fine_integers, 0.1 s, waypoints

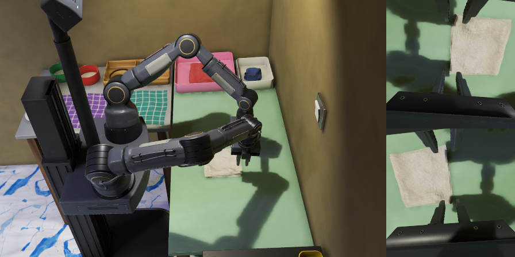R 553 9 64, -10 10 -99, 99 -2 -10, 24. L 554 127 64, -11 -5 -99, -99 2 11, 24. Base. Camera 440 -1176 1368, -5 73 -68, 100 1 -6
55260,853,6400,-21519,-20970,33,2414,55379,12691,6352,21289,-21574,-650,2402,0,0,0

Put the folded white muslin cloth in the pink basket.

54796,869,6505,-21429,-20903,29,2414,54867,12693,6509,21233,-21521,-738,2402,-13,4,0
